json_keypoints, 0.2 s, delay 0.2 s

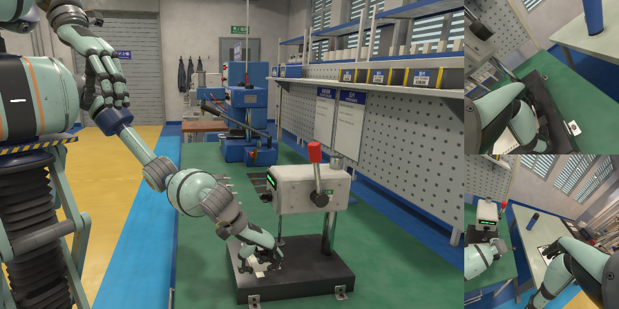R 453 34 485, 0 0 -100, 100 0 0, 96, tips 15 -12 123, 21 106 124, 4 106 125, -13 107 122. L 678 257 62, 1 0 -100, -68 -73 0, 20, tips 16 -22 107, 17 -71 108, 6 -43 74, -10 -40 66. Camera 979 -275 538, -57 78 -27, 81 59 1
{"right": {"points": [452.5, 33.8, 605.4, 394.6, 33.6, 485.4, 510.6, 33.5, 485.4], "thumb": [14.9, -12.0, 123.1], "index": [21.1, 105.6, 124.2], "middle": [3.9, 106.3, 125.3], "ring": [-12.6, 106.7, 121.6]}, "left": {"points": [677.6, 257.7, 181.5, 664.5, 242.4, 61.6, 692.0, 271.8, 61.6], "thumb": [16.3, -22.2, 106.7], "index": [16.7, -71.5, 107.9], "middle": [6.3, -43.4, 74.4], "ring": [-10.1, -40.1, 66.2]}}

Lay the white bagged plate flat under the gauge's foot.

{"right": {"points": [452.7, 33.8, 605.3, 394.8, 33.6, 485.3, 510.8, 33.6, 485.4]}, "left": {"points": [675.5, 255.6, 179.7, 662.4, 240.1, 59.7, 689.7, 269.9, 59.7], "thumb": [16.4, -22.0, 107.2], "index": [16.6, -71.6, 107.9], "ring": [-10.1, -40.2, 66.5]}}
